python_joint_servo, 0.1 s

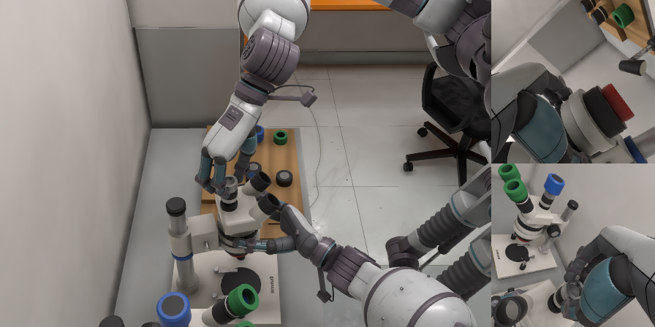R joints 131 17 -99 104 -102 56 -128, 646 218 1201, 4 2 -100, 72 69 4, 25, tips 21 35 153, 34 81 155, 8 80 154. L joints 103 77 -119 132 102 37 -129, 621 215 1066, 99 -3 10, 3 100 0, 82, tips 21 -8 153, 33 -109 155, 9 -110 154. Torso joints 497. Base. Camera 618 868 1893, 0 -71 -70, -100 1 0
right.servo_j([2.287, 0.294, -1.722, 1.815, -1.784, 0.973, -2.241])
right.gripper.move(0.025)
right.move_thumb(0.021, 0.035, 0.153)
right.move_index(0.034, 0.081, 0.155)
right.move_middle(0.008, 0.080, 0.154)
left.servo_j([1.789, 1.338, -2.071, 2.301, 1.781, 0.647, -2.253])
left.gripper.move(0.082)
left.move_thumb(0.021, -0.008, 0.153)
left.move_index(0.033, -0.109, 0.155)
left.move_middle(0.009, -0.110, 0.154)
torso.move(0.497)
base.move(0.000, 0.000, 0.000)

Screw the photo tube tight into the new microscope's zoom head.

right.servo_j([2.285, 0.294, -1.733, 1.814, -1.775, 0.961, -2.243])
right.gripper.move(0.010)
right.move_thumb(0.023, 0.050, 0.148)
right.move_index(0.033, 0.072, 0.152)
right.move_middle(0.008, 0.072, 0.151)
left.servo_j([1.785, 1.336, -2.073, 2.298, 1.778, 0.650, -2.250])
left.gripper.move(0.067)
left.move_thumb(0.022, -0.036, 0.151)
left.move_index(0.033, -0.097, 0.155)
left.move_middle(0.008, -0.096, 0.152)
torso.move(0.498)
